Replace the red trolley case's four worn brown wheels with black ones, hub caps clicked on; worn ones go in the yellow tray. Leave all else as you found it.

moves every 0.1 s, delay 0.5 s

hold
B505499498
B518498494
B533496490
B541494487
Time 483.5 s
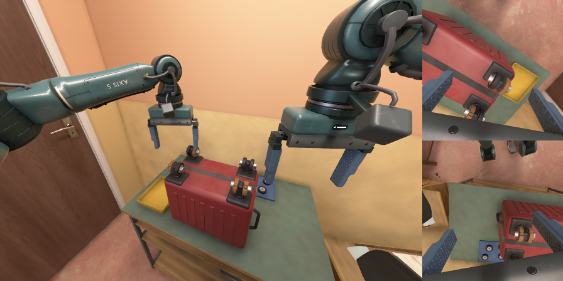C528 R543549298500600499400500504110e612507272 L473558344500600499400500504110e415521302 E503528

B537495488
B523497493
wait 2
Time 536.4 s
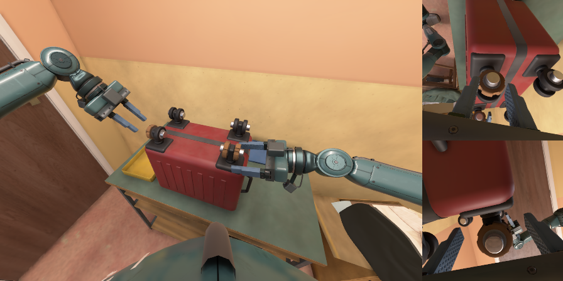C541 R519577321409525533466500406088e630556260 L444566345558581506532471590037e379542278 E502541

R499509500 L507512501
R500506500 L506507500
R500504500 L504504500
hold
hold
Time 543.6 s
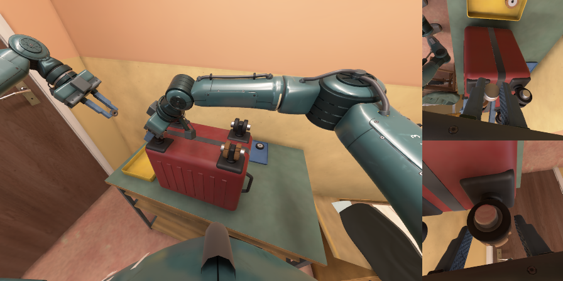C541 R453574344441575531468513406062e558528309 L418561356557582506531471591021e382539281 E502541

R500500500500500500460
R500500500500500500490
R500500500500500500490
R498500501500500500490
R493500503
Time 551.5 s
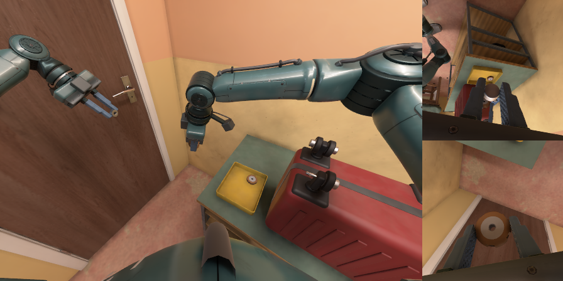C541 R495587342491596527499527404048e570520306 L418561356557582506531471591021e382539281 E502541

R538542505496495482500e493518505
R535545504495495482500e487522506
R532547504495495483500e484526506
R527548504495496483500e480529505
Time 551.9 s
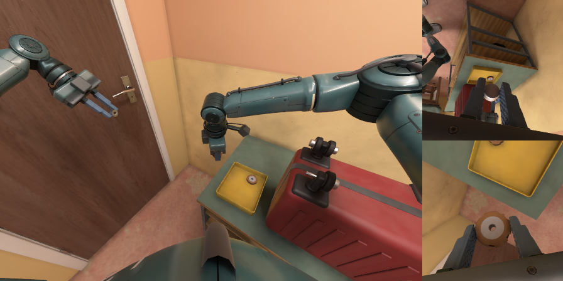C541 R512601344513596524511523403048e571523307 L418561356557582506531471591021e382539281 E502541

R523548503495496485500e483537504
R517546502496497488500e487542501
R512541501497498492500e489537499
R506532501e493530498
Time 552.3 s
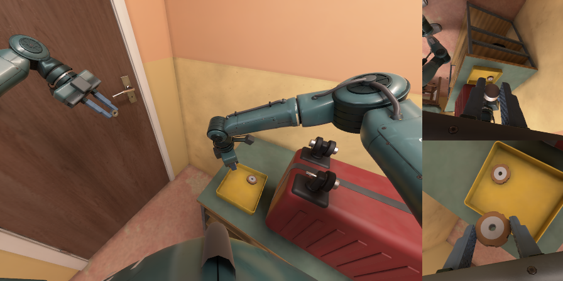C541 R527619346536592519523511403048e567532309 L418561356557582506531471591021e382539281 E502541

R502523500e500525497
R501512500
hold
hold
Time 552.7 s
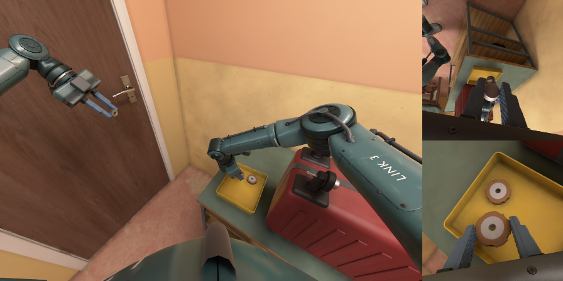C541 R534638347551585515528500404048e561548310 L418561356557582506531471591021e382539281 E502541

hold
R500500500
hold
hold
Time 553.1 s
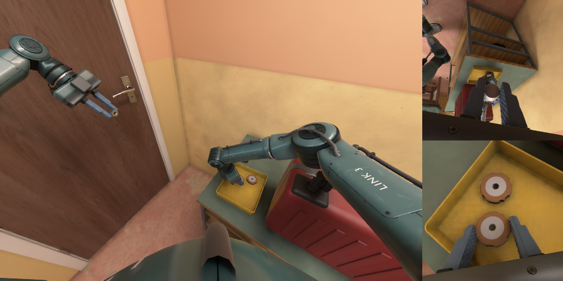C541 R535644347551585515528500404048e561555309 L418562356557582506531471591021e382539281 E502541

R501500500
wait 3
R500500500500500500514
hold
R500499500
hold
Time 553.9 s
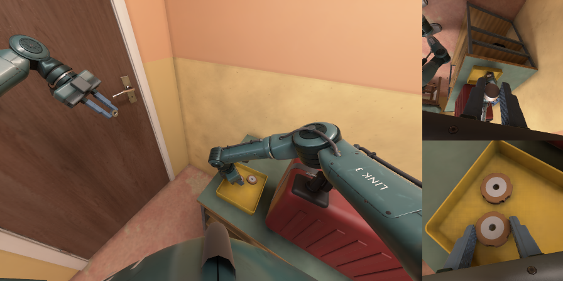C541 R535644347551585515528500404048e561555309 L418562356557582506531471591021e382539281 E502541

R500494500
R500484499
R499470498
R499458498
R500450498500499500500
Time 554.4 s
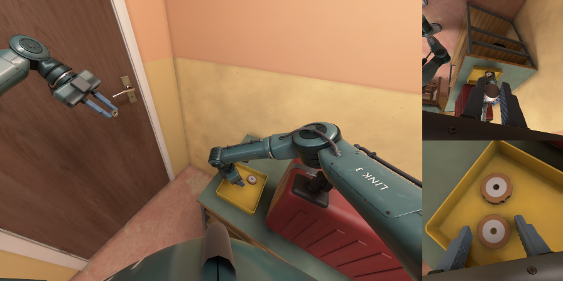C541 R535644347551585515528500404062e561554309 L418562356557582506531471591021e382539281 E502541

R500447497500497501500e515464499
R500445497501495501500e515461497
R499445497502494501500e517462494
R499445497502493501500e515466493
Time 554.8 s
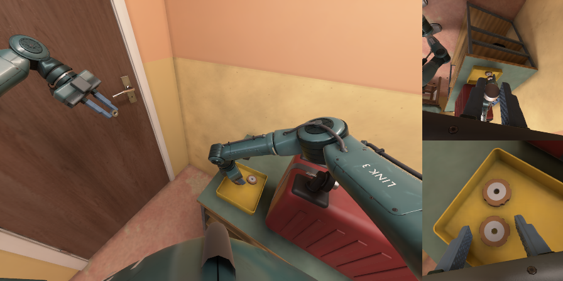C541 R535633346551585515528500404062e565547310 L418562356557582506531471591021e382539281 E502541

R499445498501493502500e515467491
R499444498501492502500e515467489
R500445498502492501500e514469488
R499446497502492501500e513471487
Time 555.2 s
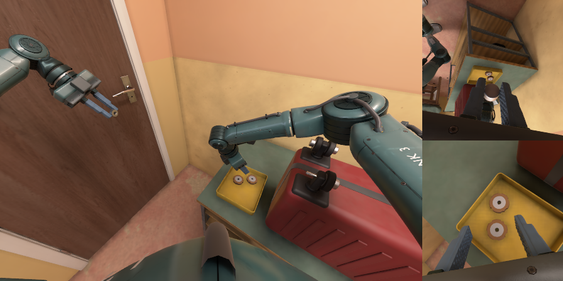C541 R535610345548585520534503406062e571532308 L418562356557582506531471591021e382539281 E502541

R499445498502492502500e513472485
R499445498503492502500e512474484
R500445498503491501500e511475484
R500444498503491501500e510477484
